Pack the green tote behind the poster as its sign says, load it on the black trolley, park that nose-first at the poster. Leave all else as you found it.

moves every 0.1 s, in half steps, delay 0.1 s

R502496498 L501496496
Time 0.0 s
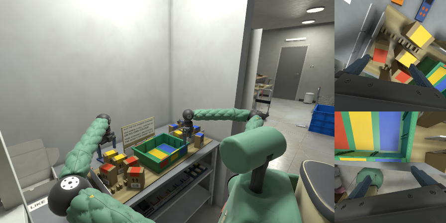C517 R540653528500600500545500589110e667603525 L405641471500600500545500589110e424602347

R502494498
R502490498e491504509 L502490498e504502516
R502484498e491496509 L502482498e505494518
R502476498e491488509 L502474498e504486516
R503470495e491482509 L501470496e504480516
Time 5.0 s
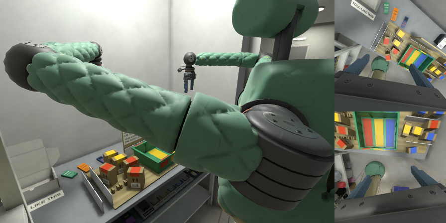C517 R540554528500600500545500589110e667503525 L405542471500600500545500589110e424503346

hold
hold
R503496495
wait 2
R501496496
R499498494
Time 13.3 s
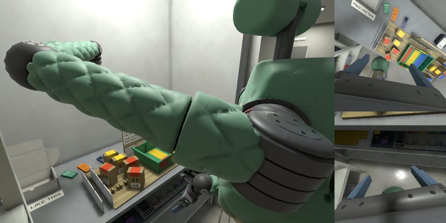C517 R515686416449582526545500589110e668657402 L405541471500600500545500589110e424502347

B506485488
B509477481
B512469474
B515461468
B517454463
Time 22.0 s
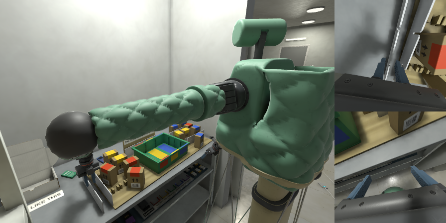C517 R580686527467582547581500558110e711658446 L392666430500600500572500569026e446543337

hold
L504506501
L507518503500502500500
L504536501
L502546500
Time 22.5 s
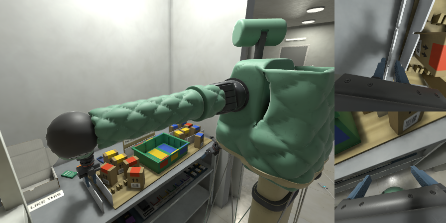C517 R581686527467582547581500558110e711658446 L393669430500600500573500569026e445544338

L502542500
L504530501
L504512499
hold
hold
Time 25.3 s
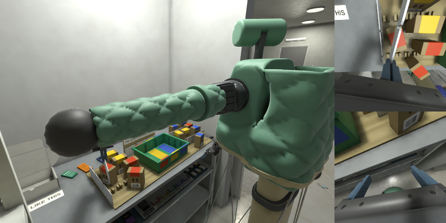C517 R580686527467582547581500558110e711658446 L411640449499600500589501545003e446541337

L581498581500536500500
L583498583502538500500e463516564
L581498581502536500500e466514570
L581496581500536500500e464514574
L580500579500534498500e465516582
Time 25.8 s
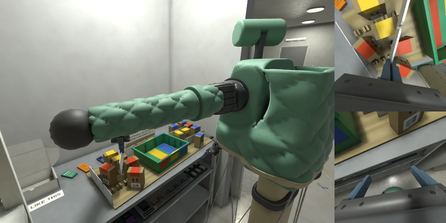C517 R580686527467582547581500558110e711657446 L431640471499600500599501513003e437545352

L581498583500536500500e466518586
L579498583500536500500e469518589
L583498583502538500500e472518597
L583498581502536500500e474512601
L583498581500536500500e477518604
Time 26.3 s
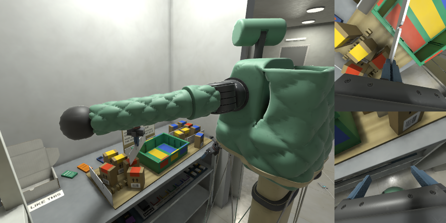C517 R580685527467582547581500558110e711657446 L451640492500600500598500481003e428549374

L581496581500536500500e481518608
L581498583500536500500
L581498583502536500500
L578500580500536500500
L575504574500534500500e500514609
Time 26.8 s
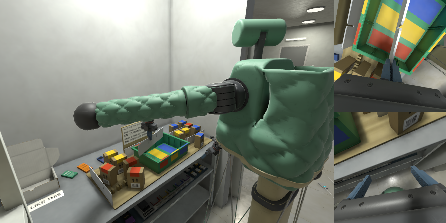C517 R580686527467582547581500558110e711657446 L471641514500600500587500451003e424554402

L568510567502532500500
L547520546502520500500
L523528519
L507520503
hold
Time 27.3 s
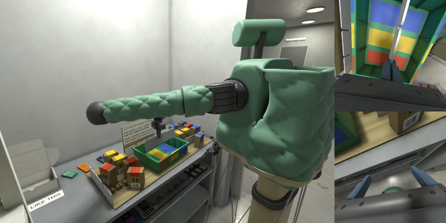C517 R580686527467582547581500558110e711657445 L484646528500600500575500434003e424558422

hold
hold
L502504498500502500500
L499514494
L499526494
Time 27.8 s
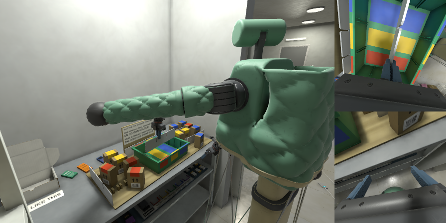C517 R581686527467582547581500558110e711657445 L484647528500600500574500433003e424559423

L501530496
L504528499
L502520500
L502510500
hold
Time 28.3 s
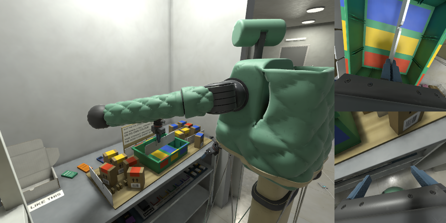C517 R580686527467582547581500558110e711657445 L483655527500600501574500433003e425563422

hold
hold
L504508499
L504524499e501506510
L502546500
L502558500
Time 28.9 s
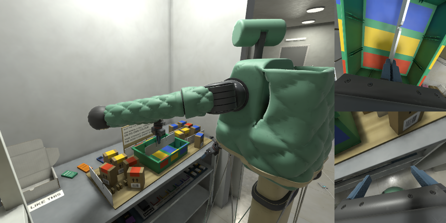C517 R580686527467582547581500558110e711657445 L483659527500600501574500433003e425564424

L502562500
L502552500
L502538500
L504524497
L504512497
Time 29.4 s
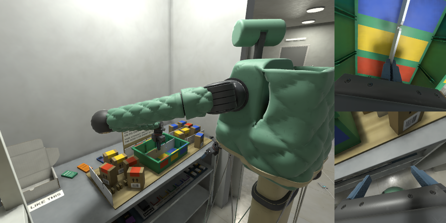C517 R580686527467582547581500558110e711657445 L483672527500600500574500433003e427570425

L502502500
L502498500500500500500
hold
L502498500500500500515
hold
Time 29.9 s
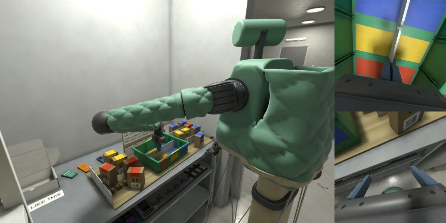C517 R580686527467582547581500558110e711657445 L483674527500600500574500433003e427571426

hold
hold
L504494499
L504480499
L502460500e496480501
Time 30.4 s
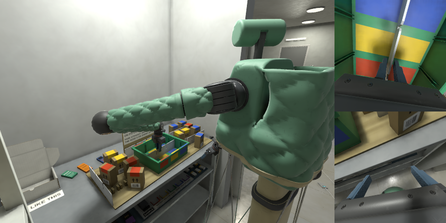C517 R580686527467582547581500558110e711657445 L483673527500600500574500433018e427571426

L500428498e491462491
L495408491500498500500
L480410475500490500500
L463434457500480500508
L445462439500468500500
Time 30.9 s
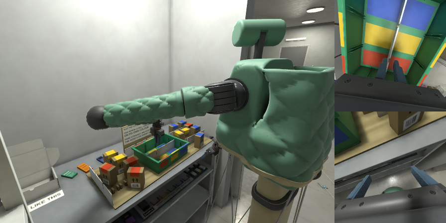C517 R581686527467582547581500558110e711657445 L479654523500600501579500438018e424561416

L435486429500462500500e499480407
L430498423498462500500e502484405
L430500421498462500500e506484404
L428502420500460500500e512486401
L428500420500460500500e514480405
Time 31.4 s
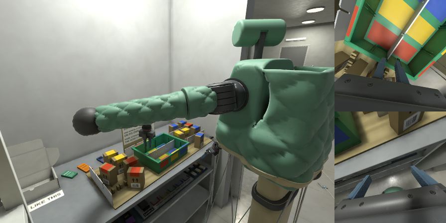C517 R580686527467582547581500558110e711658445 L463653505500600500594500465026e425557395

L426500420500460500500
L426500420500460502500
L428502420500462502500
L430500421500462500500
L425502418498460500500
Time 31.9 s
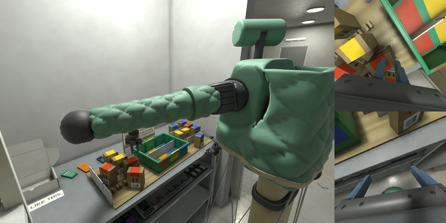C517 R580686527467582547581500558110e711657446 L443654484500600501600500500026e430552370

L426500420498460500500
L428500422500460500500
L428500420500460500500
L428502420500462502500
L426500422500462502500
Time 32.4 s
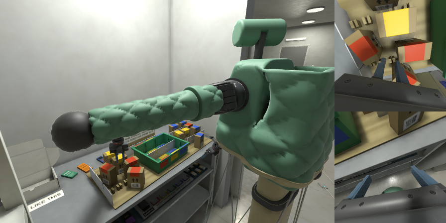C517 R580686527467582547581500558110e711657446 L424655463500600500594500535026e437548351

L425500418500460500500
L430502421500460500500
L435510427500462502500
L445520439498468502500
L466528462498480500500
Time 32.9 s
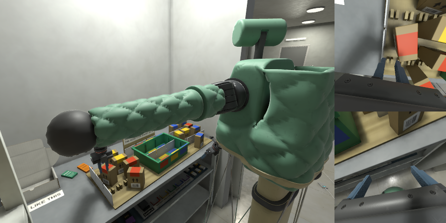C517 R580686527467582547581500558110e711658446 L406657443500600500576500564026e444543339

L483532482
L497520494
hold
L504496499
hold
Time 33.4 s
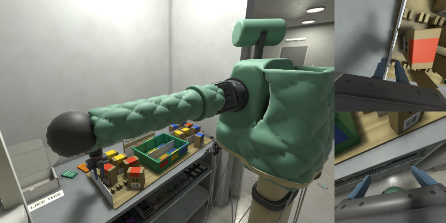C517 R580686527467582547581500558110e711658446 L402663440500600500572500569026e444544340

L504498499
L504508499
L502520500
L502536500
L502546500
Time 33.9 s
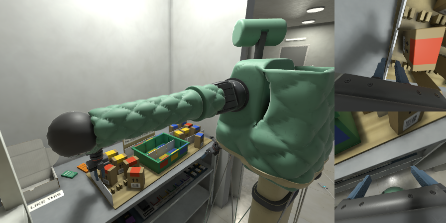C517 R580686527467582547581500558110e711658446 L402666440500600499572500569026e443544341

L504542497
L504530497
L504514497
L504502499
hold
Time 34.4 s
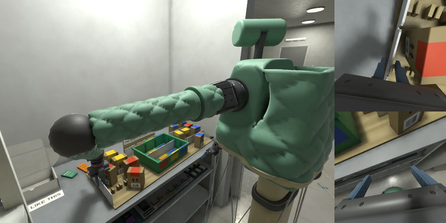C517 R580686527467582547581500558110e711657446 L402675439500600500572500569026e441547344

L502496500502500502474
hold
L502496498500500500500
hold
hold
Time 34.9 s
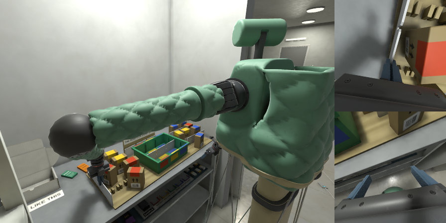C517 R580686527467582547581500558110e711658446 L402675439500600500572500569003e441547344

hold
L504494499
L504480499
L502458502
L502426500
L504400499
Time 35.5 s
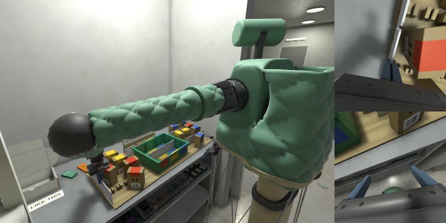C517 R580686527467582547581500558110e711657446 L402667439500600500572500569003e443545341

L504386499
Re492504501 L507384503500502500500e523484466
L520398513500508500500e517492475
L539410531500516500500e510498484
L564444549500528500500
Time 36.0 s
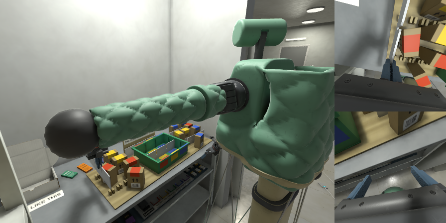C517 R580686527467582547581500558110e711658446 L404643441499600500575500566003e448540334

L580484563500534500500
L589498570500538500500
L591498572500540500500
L595500571500542498500
L593500571500540500500
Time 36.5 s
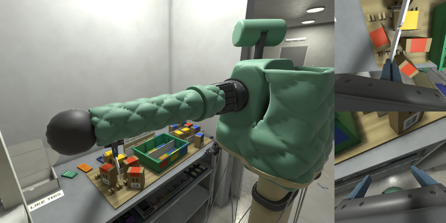C517 R580686527467582547581500558110e711658446 L425640458499600500592501539003e444542340

L591498570500538500500
L593498571500540500500e465518566
L593498569500540500500e465512576
L589498572500540500500e465516582
L589498570500540500500e468520584
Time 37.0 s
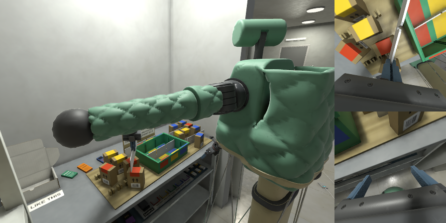C517 R580686527467582547581500558110e711658446 L450640478499600500600501501003e433548360

L593500569500540498500
L593498571502540500500
L593500571502540500500
L591498570500540500500
L591498570500540500500e482522612
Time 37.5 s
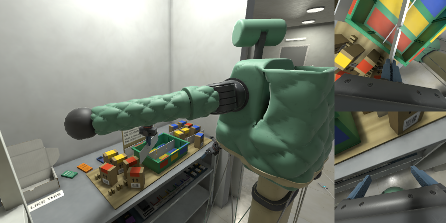C517 R580686527467582547581500558110e711657446 L470641495499600500595501469003e427553380

L591498570500538500500e485514615
L591500570500540500500
L584504565500538500500
L575510556500534500500
L552522539502522500500
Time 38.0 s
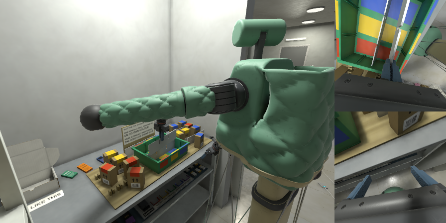C517 R580686527467582547581500558110e711657446 L492642513499600500579500438003e424559410

L527530518
L507520503
L504504497500500500500
hold
hold
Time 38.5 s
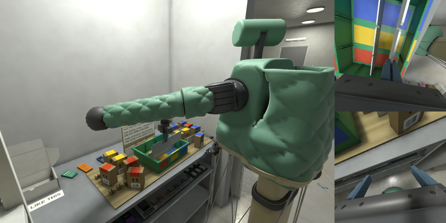C517 R580686527467582547581500558110e711657445 L497647517500600500574501433003e425563419

L500506500500500498500
L500516498
L499526496e503506504
L502528498
L502526500
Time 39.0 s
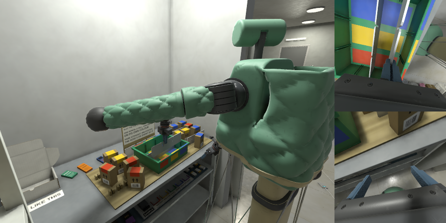C517 R580686527467582547581500558110e711657446 L497651516500600500574500433003e425564419

L502518500
L504510499
hold
hold
hold
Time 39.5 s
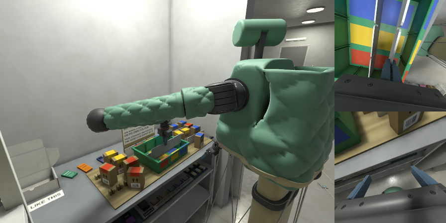C517 R581686527467582547581500558110e711657446 L496654516500600501574500433003e425565419

L504496499
L504486499
L504476499
L504474499
L504482499
